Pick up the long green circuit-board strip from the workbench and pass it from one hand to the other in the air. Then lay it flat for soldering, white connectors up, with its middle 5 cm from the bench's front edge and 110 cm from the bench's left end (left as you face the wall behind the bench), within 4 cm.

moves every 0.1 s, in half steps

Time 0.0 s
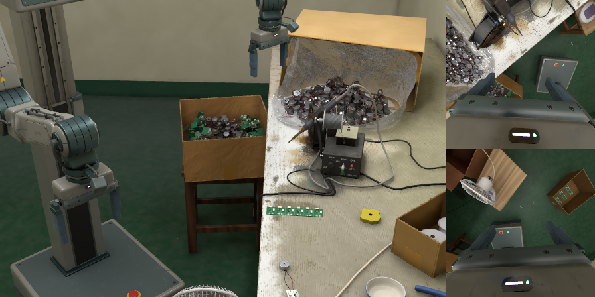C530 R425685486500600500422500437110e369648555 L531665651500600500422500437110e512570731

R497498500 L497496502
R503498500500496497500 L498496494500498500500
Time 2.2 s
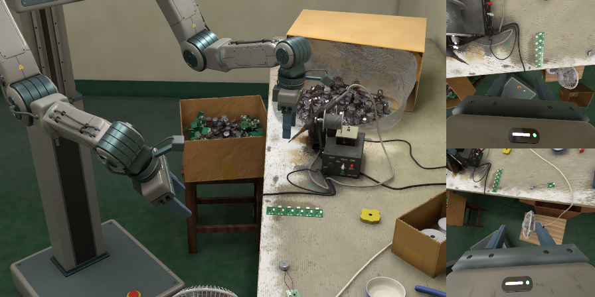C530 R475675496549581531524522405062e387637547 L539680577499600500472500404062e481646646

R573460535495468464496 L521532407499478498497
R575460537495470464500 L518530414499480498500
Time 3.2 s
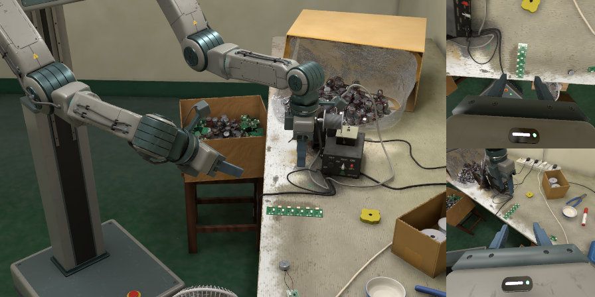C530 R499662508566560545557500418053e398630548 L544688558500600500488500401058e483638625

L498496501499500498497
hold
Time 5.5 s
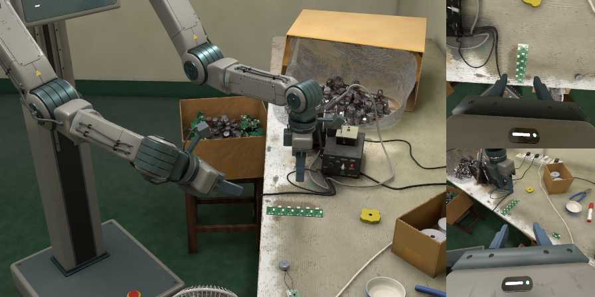C530 R499675508566560545557500418053e398641548 L544701558500600500488500401056e482648626

R497546502e502548496 L497546500500500500500e502548493
R497546502e502548496 L496546501e504548495
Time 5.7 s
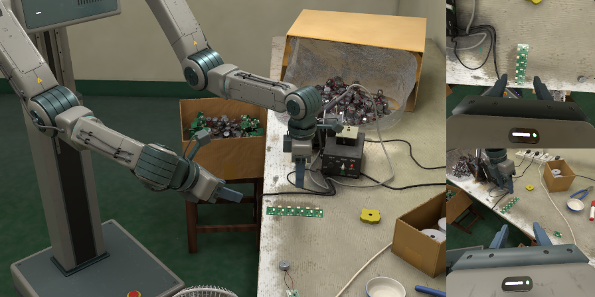C530 R499679508566560545557500418053e398645548 L544705558500600500488500401056e482652626

R498548501e504548495 L497548502e504548495
R498550501e504548495 L498550501e502550496
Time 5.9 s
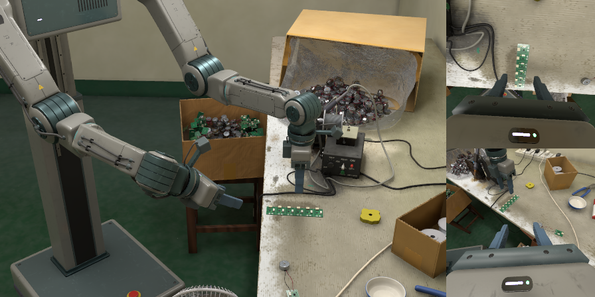C530 R499683508566560545557500418053e398649548 L543709558500600500488500401056e482657626

R498550501e504550495 L498550501e504550495
R498552501e502550496 L498552501e504550495
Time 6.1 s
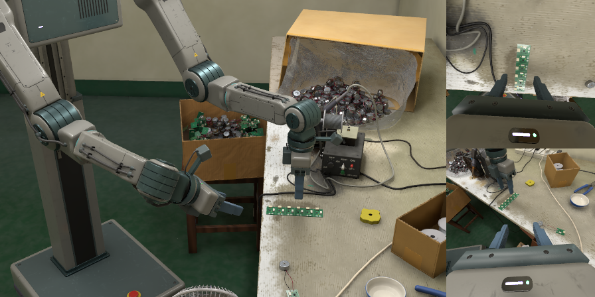C530 R499688508566560545557500418053e398654548 L544714558500600500488500401056e482661626

R496548501e502550496 L498548501e502550496
R496548501e502550496 L498548501e502550496
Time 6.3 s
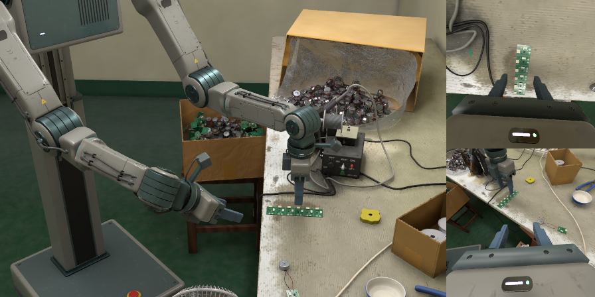C530 R499692508566560545557500418053e398658548 L544718558500600500488500401056e482666626

R496548501e502550496 L498548501e502550496
R498546501e504548495 L498546501e502550496
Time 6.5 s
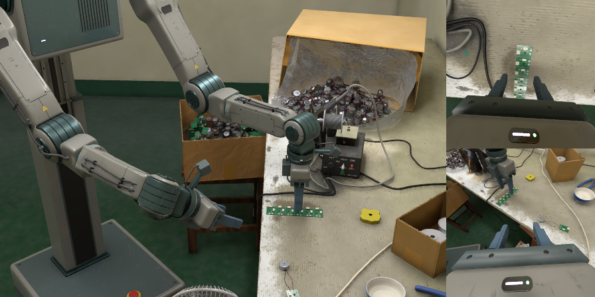C530 R499697508566560545557500418053e398663548 L544722558500600500488500401056e482670626

R498538501e504548495 L497538500e504550495
R498522501e504534495 L497522500e504534495
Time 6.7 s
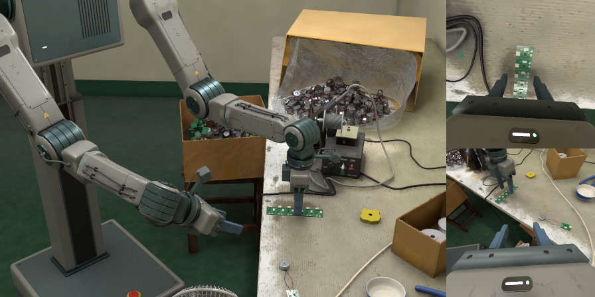C530 R499699508566560545557500418053e398667548 L544725558500600500488500401056e482674626

hold
hold
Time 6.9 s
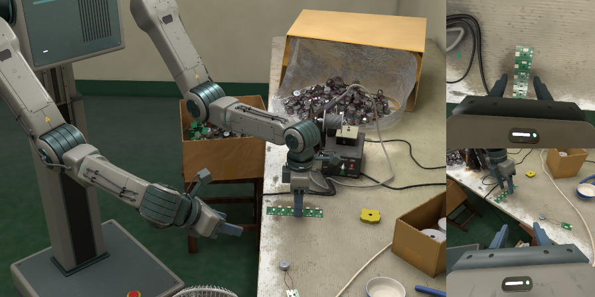C530 R499701508566560545557500418053e398670548 L544727558500600500488500401056e483677626

hold
hold
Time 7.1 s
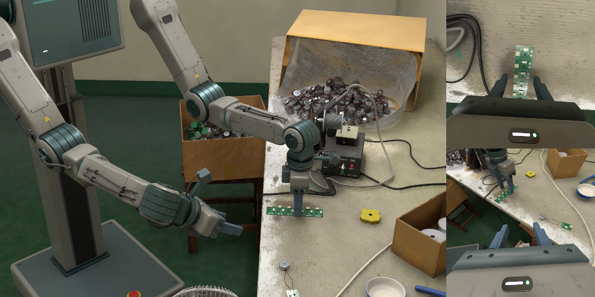C530 R499701508566560545557500418053e398670548 L544726558500600500488500401056e483677626

hold
L501498502
L513498498
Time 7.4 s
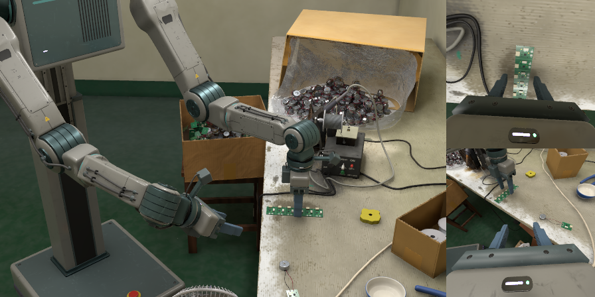C530 R499701508566560545557500418053e398670548 L544727558500600500488500401056e483677626

L525498496500502500500
L531502494
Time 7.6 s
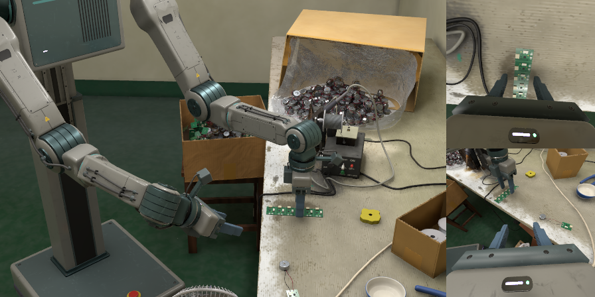C530 R499701508566560545557500418053e398670548 L545727558500600500487500401056e484676625

L526508495
L516508498
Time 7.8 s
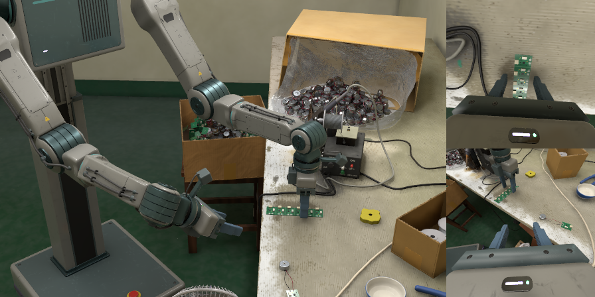C530 R499701508566560545557500418053e398670548 L548727557500600500487500401056e486674624

L507502500
hold
